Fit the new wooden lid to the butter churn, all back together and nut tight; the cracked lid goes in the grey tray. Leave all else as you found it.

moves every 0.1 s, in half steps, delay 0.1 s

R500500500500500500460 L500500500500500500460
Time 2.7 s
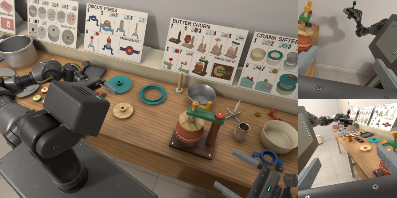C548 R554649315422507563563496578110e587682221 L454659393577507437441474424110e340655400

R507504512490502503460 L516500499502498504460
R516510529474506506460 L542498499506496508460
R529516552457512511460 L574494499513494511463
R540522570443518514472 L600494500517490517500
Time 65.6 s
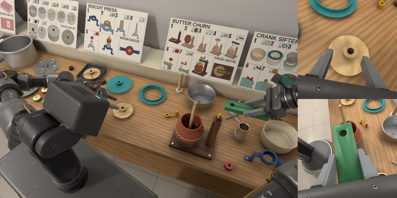C548 R588654373433569526536500593041e592599295 L455717434569570518525500403056e348650408

L534538500
L530536500
L522530503
L512518503
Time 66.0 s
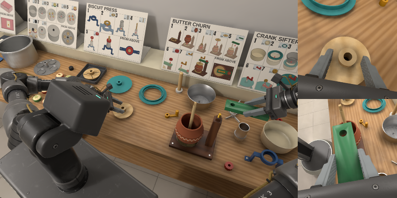C548 R588655373433569526536500593041e592599295 L461725434569570517525500403056e354657411

hold
L500500500
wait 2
L500500500500500500460
L500500500500500500460
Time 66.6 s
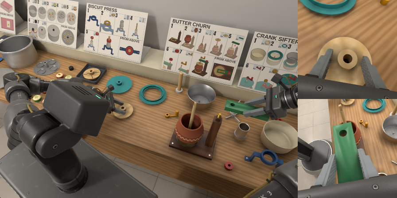C548 R588655373433569526536500593041e592599295 L462726434569570518525500403056e355658412

L500500500500500500460
L500500500500500500460
L500500500500500500465
hold
L500486498
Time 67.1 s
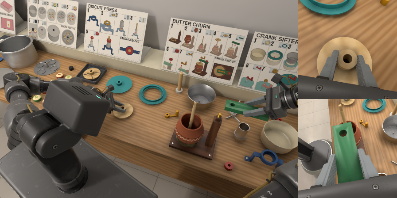C548 R588654373433569526536500593041e592599295 L462726435569570518525500403035e355658412

L502462498500502500500
L512432493502504500500
L531412482502506500500
L550406473500508500500e530472528
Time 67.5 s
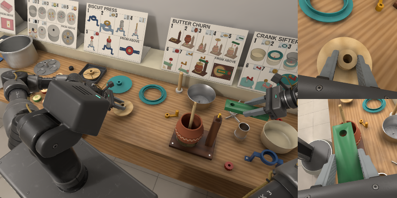C548 R588654373433569526536500593041e592599295 L464718434570570517523500403035e355656412

L564408468500510500500e548474537
L572412463500512500500
L576418461500512500500
L580420459498512500500
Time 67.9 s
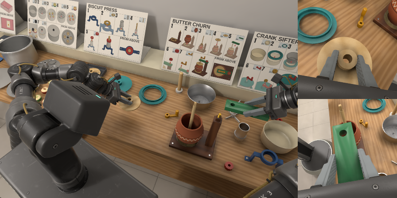C548 R588655373433569526536500593041e592599295 L476700427571570512517501401035e363651418

L580422459498510500500
L581422457500510500500
L581426457500510500500
L581426457500510500500
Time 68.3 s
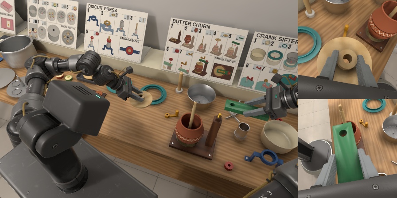C548 R588655373433569526536500593041e592599295 L492685418571570507510500400035e381646426

Re500500498 L581426457500510500500e600446522
L581424457502510500500
L579426457500512500500
L579424457500510500500
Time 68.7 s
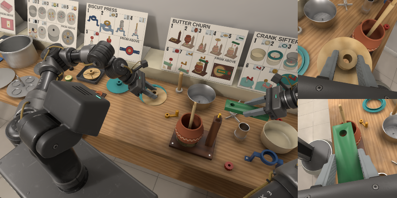C548 R588655373433569526536500593041e592599295 L508670410571570502503500400035e401636430

L580424459500510500500
L572428461500510498500
L560440468500508498500
L539458480
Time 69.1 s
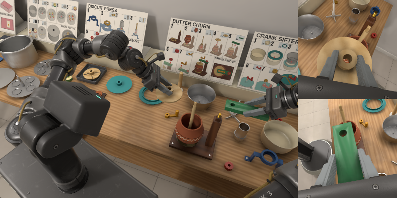C548 R589655373433569526536500593041e592599295 L522656402571570497496500400035e419626429

L517478491500502500500
hold
hold
hold
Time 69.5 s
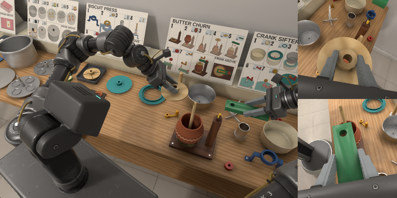C548 R588655373433569526536500593041e592599295 L526652400571570496494500400035e425622428

L521500489
L545500479
L562500470
L568500470
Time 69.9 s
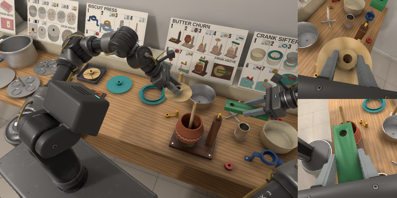C548 R588654373433569526536500593041e592599295 L531653397571570496494500400035e429621427

L568500470502500498500
L564500470
L549506477
L533514484
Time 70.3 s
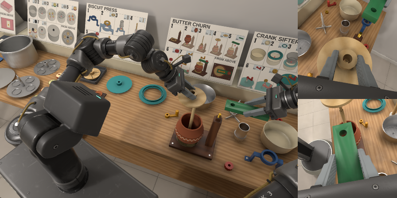C548 R588655373433569526536500593041e592599295 L544653391572570496494500400035e442620422

L514522493
L504526498
L498528500
L498532500
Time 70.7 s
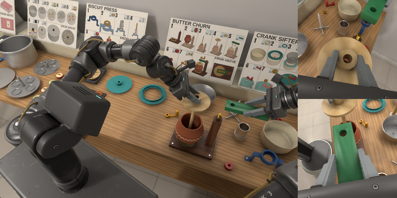C548 R588655373433569526536500593041e592599295 L547657390572570496494501400035e446623421

L500548498
L500568498
L500584500
L498590502
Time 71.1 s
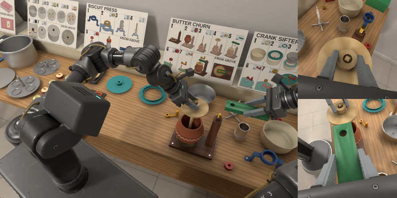C548 R588655373433569526536500593041e592599295 L548668389572570496494501400035e446629422

L498586500
L498576500e490548503
L498556498e492538500
L498540500e496528498
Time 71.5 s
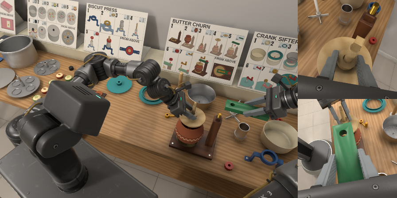C548 R588655373433569526536500593041e592599295 L547685390572570496494501400035e445642423

L500528500
L500526500
L498516500
hold
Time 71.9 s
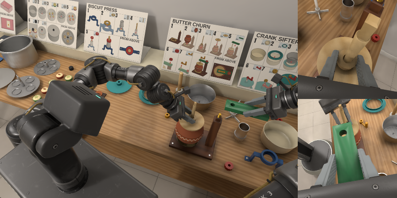C548 R588655373433569526536500593041e592599295 L547690390572569496494500400035e444647423

hold
hold
L500500500500500500500
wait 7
L500500500500500500521
hold
hold
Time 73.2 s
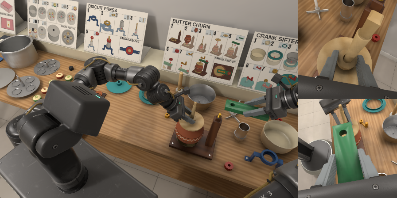C548 R588655373433569526536500593041e592599295 L547690390572569496494500400043e444647423

hold
L498498500
L482484499
L462466500
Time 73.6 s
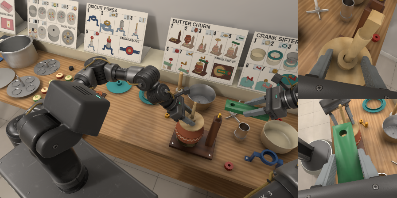C548 R588655373433569526536500593041e592599295 L547690390572569496494500400056e444647423

L442454510500498500500
L429456520500494502500
L423480545500490502500
R496498500 L422514569500488502500
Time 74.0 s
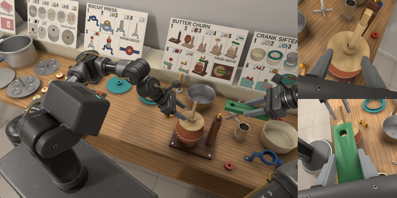C548 R588654373433569526536500593041e592599295 L534682394572570499498500400056e432641427

R478494503 L431548582500486502500
R452486505 L443570582500486500500
R426476507498500500500 L457586575500484500500
R408474506 L464596566500484500500
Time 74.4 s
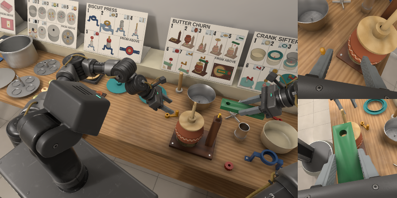C548 R582653374433569526536500593041e592599293 L523692408571570504506500400056e419647429

R398496506 L474604558500484502500
R398524506 L479606553500484502500
R412536505 L481594547500486500500e469548488
R432532506 L482574539500490500500e473536490
